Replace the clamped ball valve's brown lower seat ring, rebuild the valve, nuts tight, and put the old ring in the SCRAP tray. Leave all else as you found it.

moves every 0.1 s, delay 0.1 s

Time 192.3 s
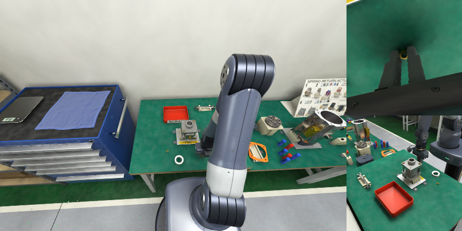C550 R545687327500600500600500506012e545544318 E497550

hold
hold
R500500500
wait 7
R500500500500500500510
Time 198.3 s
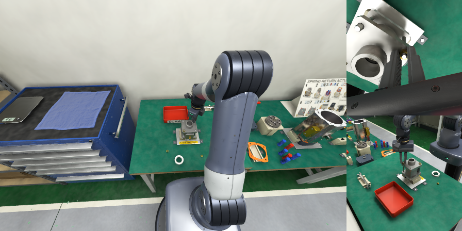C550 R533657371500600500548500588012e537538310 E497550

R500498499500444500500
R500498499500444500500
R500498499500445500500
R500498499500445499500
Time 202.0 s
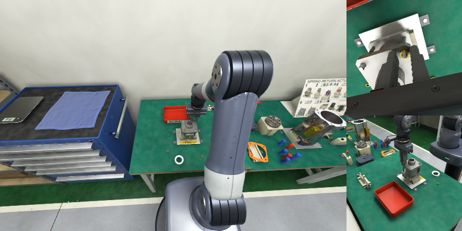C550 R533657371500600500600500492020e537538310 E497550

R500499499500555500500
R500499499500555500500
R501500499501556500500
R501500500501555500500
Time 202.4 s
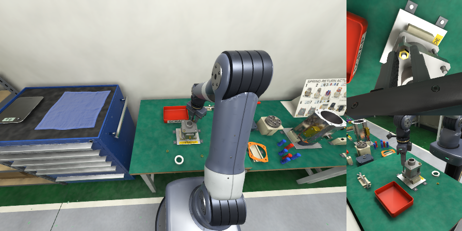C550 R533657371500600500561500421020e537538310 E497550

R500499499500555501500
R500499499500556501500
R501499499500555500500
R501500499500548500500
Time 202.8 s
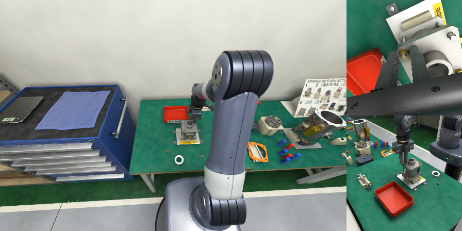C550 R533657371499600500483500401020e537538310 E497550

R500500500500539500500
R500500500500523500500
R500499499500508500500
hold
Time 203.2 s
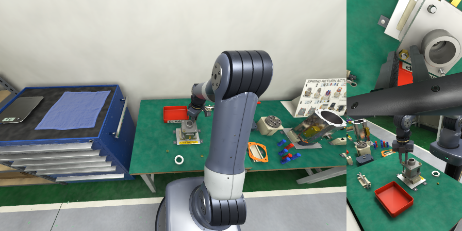C550 R533657371500600500432500426020e537538310 E497550

R501499499500500500489
hold
hold
hold
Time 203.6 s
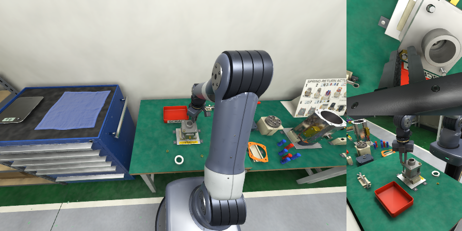C550 R533657371500600500432500427013e537538310 E497550

R500500499500496500500
R500500499500477500500
R500500499500456500500
R500500499500446500500
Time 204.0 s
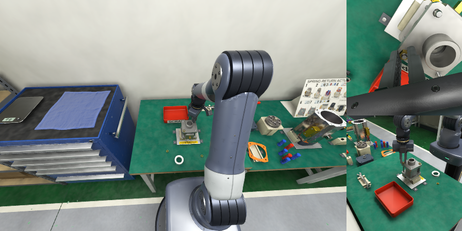C550 R533657371500600500451500413012e537538310 E497550

R500500499500445500500
R500500499500444500500
R500500499500444500500
R500500499500445500500
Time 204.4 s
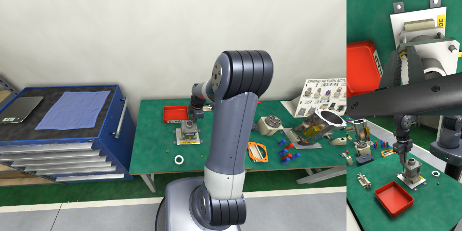C550 R533657371500600500531500405012e537538310 E497550

R500500499500445500500
R500500499500445500500
R500500499500445500500
R500500498500445499500
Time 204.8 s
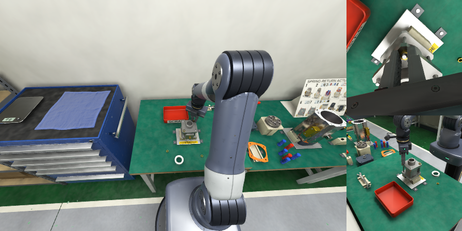C550 R533657371499600500591501459012e537538310 E497550

R500500498500445499500
R500500498499444500500
R500500498499445500500
R500500498500445500500
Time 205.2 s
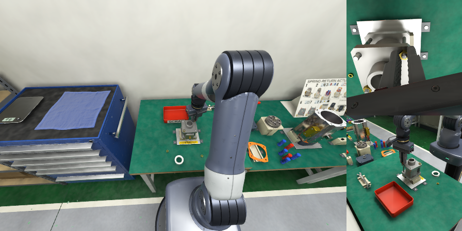C550 R533657371500600500592500540012e537538310 E497550

R500500499500444499500
R500500499500444499500
R500500499500445500500
R500500499500445500500
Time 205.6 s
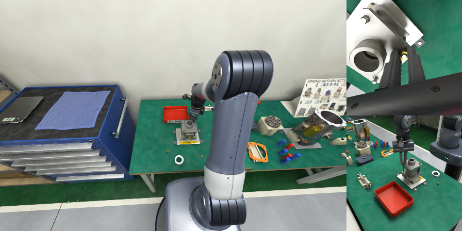C550 R533656371500600500531500595012e537538310 E497550

R500500499500445500500
R501500499500445500500
R501500499500445500500
R500500499500444499500
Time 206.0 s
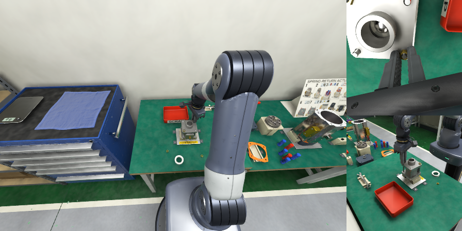C550 R533656371499600500451500587012e537538310 E497550

R500500499500445499500
R500500499500451500500
R500499499500461500510
R500500499500477500507
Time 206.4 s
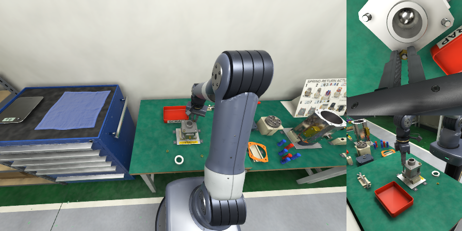C550 R533656371500600500405500530012e537538310 E497550

hold
hold
R501499500
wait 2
R500499499500523500500
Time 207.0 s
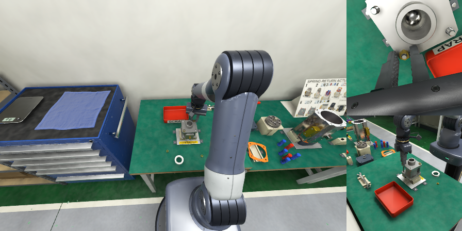C550 R533656371500600500401500517019e537538310 E497550

R500499499500546500500
R500499500500555501500
R501500500501555501500
R501500499500555500500
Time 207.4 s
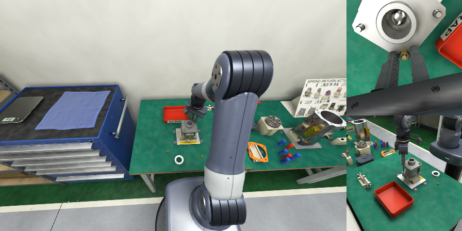C550 R533656371500600500424500565019e537538310 E497550

R500499499500555500500
R500499499500556500500
R501500499500555500500
R501500499500555500500
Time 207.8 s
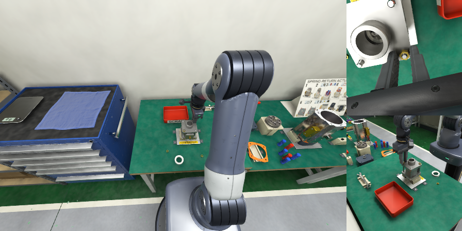C550 R533656371500600500498500600019e537538310 E497550

R500500500500556501500
R500499500500556501500
R501499499500556500500
R501499499500555500500
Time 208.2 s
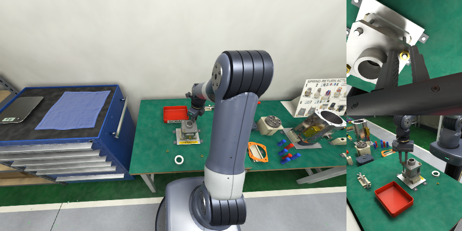C550 R533656371500600500572500569019e537538310 E497550

R500500499500555500500
R500500499500556501500
R500500500500556501500
R501499500500555500500
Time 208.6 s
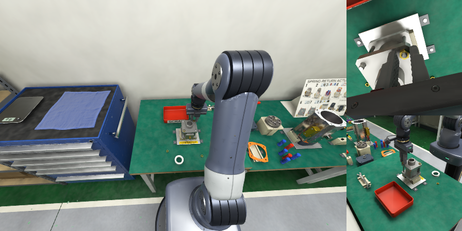C550 R533657371500600500600500493019e537538310 E497550

R501499499500556500500
R500499499501555500500
R500500499500555500500
R500500499500555501500
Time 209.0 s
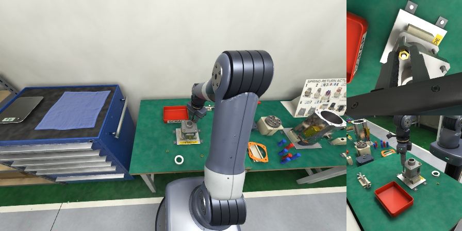C550 R533656371500600500562500421019e537538310 E497550

R501499500500556501500
R501499500500555500500
R500500499500554500500
R500500499500549500500
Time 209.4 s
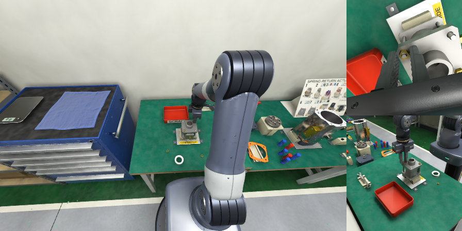C550 R533656371500600500483500401019e537538310 E497550

R500499499500540500500
R501499500500523500500
hold
hold
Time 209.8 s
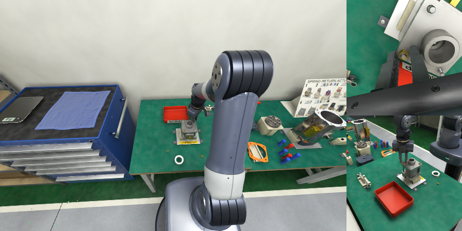C550 R533656371500600500432500426019e537538310 E497550

R500500499501500500490
hold
R500499499500500500500
hold
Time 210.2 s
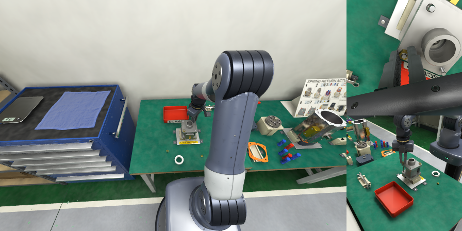C550 R533656371500600501432500427013e537538310 E497550

R500499499500496500500
R500499499500477500500
R500499499500456500500
R500499499500446500500
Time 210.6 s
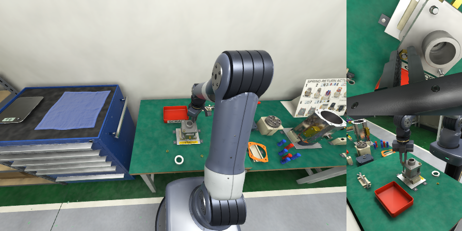C550 R533656371500600500443500418012e537538310 E497550

R500499499500445500500
R500499499500445500500
R500499499500444499500
R500499499500444499500
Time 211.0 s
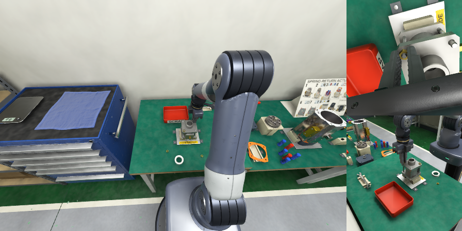C550 R533656371499600500521500402012e537538310 E497550

R500499499500445500500
R500499499500445500500
R500499499500445500500
R500499499500444500500
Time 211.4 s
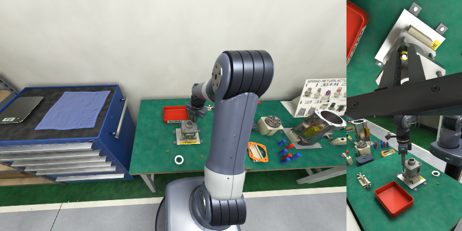C550 R533656371500600500586500449012e537538310 E497550

R500499499500445500500
R500499499500445499500
R500499499500444499500
R500499499500444500500
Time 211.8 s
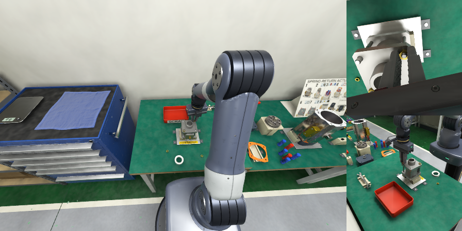C550 R533656371500600500595500530012e537538310 E497550

R500499499500444500500
R500499499500445499500
R500499499500445499500
R500499499500444500500
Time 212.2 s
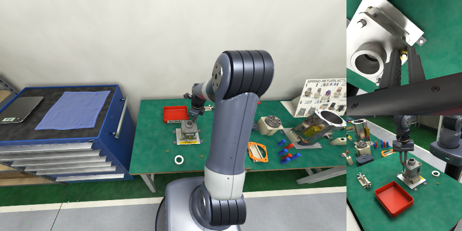C550 R533656371500600500542500591012e537538310 E497550

R500499499500444500500
R500499499500445500500
R500499499500445500500
R500499499500444500500
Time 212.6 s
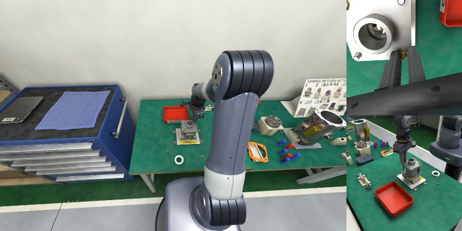C550 R533656371500600500461500592012e537538310 E497550

R500499499500445499500
R500499499500452499500
R500499499500461500510
R500499499500476500507
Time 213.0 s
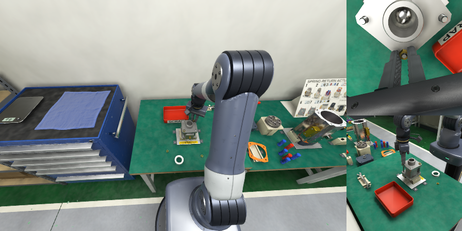C550 R533656371500600500407500537012e537538310 E497550

hold
hold
hold
hold
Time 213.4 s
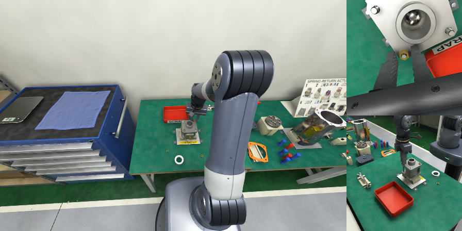C550 R533656371500600500401500516022e537538310 E497550

hold
hold
hold
R500500499500523501500
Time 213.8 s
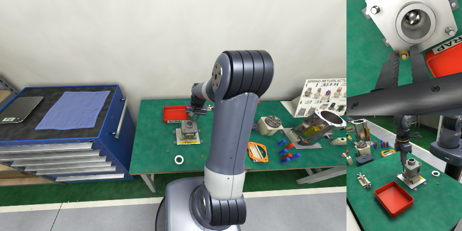C550 R533656371500600500401500517019e537538310 E497550

R500500499500546501500
R501499499500555500500
R501499499500555500500
R500499499500556500500
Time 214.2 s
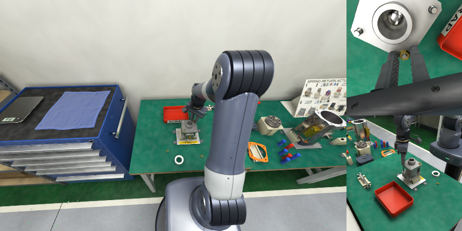C550 R533656371500600500431500573019e537538310 E497550

R500500500500555500500
R500500500500555500500
R501499499500555501500
R501499499500555501500
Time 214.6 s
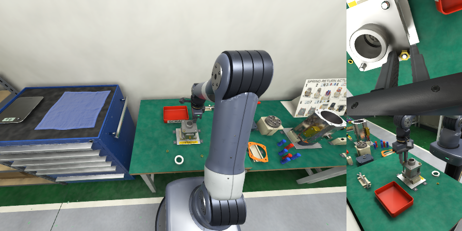C550 R533656371500600500508500600019e537538310 E497550

R501500499500556500500
R500500500500555500500
R500499500500555500500
R500499499500556500500
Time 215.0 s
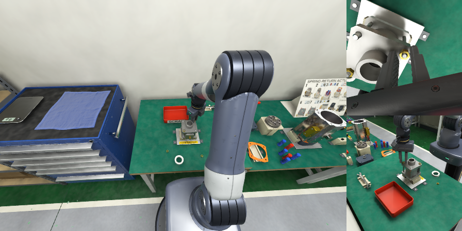C550 R533656371500600500579500561019e537538310 E497550

R500500499500555500500
R501499499501555501500
R501499500501556501500
R501499499500556500500
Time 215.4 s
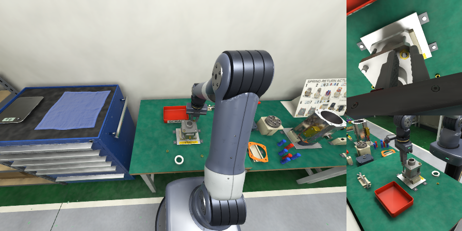C550 R533656371500600500598500483019e537538310 E497550

R500500499499555500500
R500500499500555501500
R500500500501556501500
R501499500500555500500
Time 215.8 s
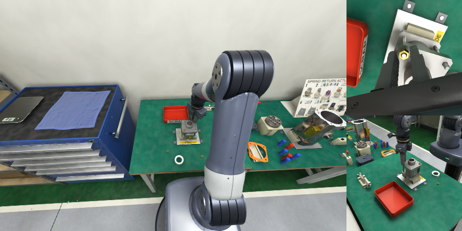C550 R533656371499600500553500415019e537538310 E497550

R501499499500556500500
R500500499500555500500
R500499499500554500500
R500499499500549500500
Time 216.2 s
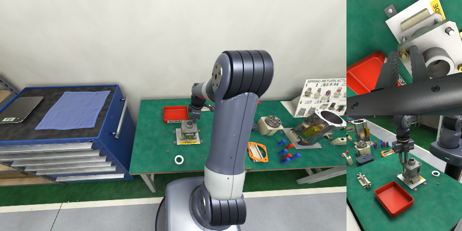C550 R533656371500600500473500404019e537538310 E497550

R500499500501539500500
R501500500501523500500
R501500499
hold
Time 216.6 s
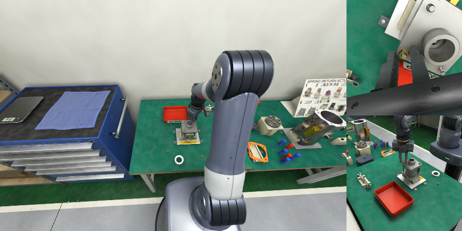C550 R533656371500600500432500427019e537538310 E497550

R500499499500500500490
hold
hold
hold
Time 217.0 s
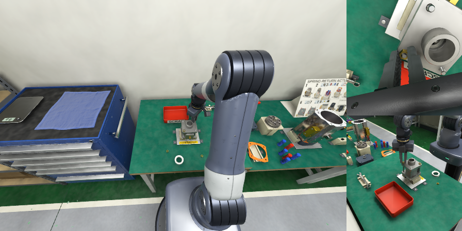C550 R533656371500600500431500427013e537538310 E497550

R500500499500496501500
R500500499500476500497
R500500499500456500497
R500500499499446500497
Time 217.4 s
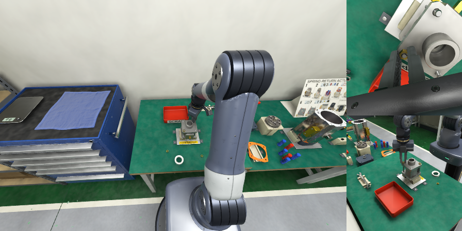C550 R533656371500600501451501413012e537538310 E497550

R500500499499445500497
R500500499500445500497
R500500499500444500497
R500500499500444500497
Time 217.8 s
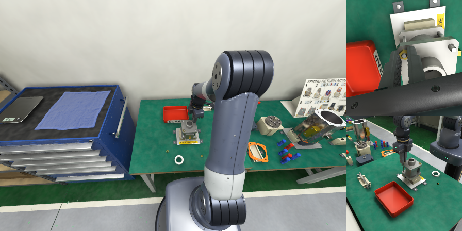C550 R533656371500600500531500405012e537538310 E497550

R500500499500444500497
R500500499500445500497
R500500499500445500506
R500500499500445500500
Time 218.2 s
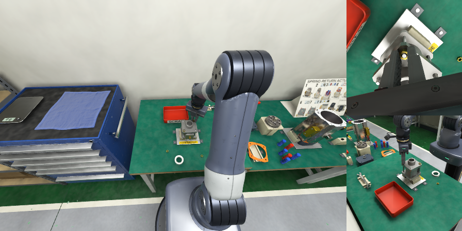C550 R533656371500600500591500459012e537538310 E497550

R500500499500444500500
R500500499500444500500
R500500499500444499500
R500500499500445499500
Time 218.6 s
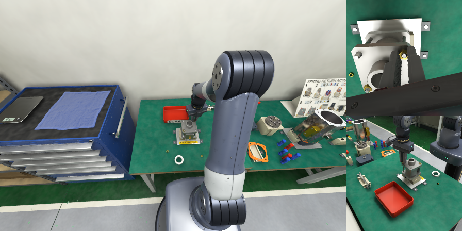C550 R533656371499600500592500540012e537538310 E497550

R500500499500444500500
R500500499500444500500
R500500499500445500500
R500500499500445500500
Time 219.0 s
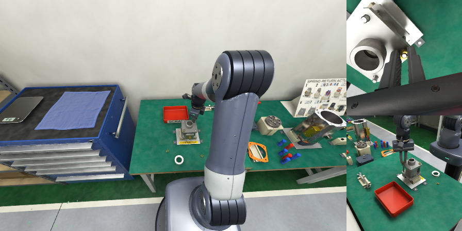C550 R533656371500600500532500595012e537538310 E497550

R500500499500444500500
R500500499500445500500
R500500499500445499500
R500500499500444499500
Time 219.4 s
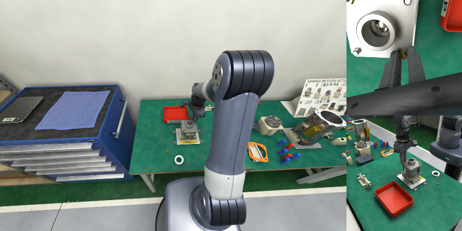C550 R533656371500600500451500587012e537538310 E497550

R500500499500446500500
R500500499500451500500
R500500499500461500510
R500500499500477500507
